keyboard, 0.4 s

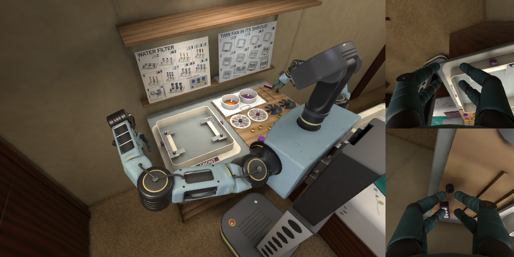R 574 784 1148, -28 92 29, -72 0 -69, 13, tips 18 -14 131, 19 16 131, -19 16 131, -19 -16 131. L -251 651 479, 18 98 1, -9 0 100, 33, tips 18 25 131, 19 -25 131, -19 -25 131, -19 25 131. Base. Camera 828, -4 72 70, 100 6 0

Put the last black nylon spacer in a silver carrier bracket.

R> f5 s1 x13 thumb 0 4 -2 index 0 -3 -1 middle 0 -3 -1 ring 0 3 -1 L> x1
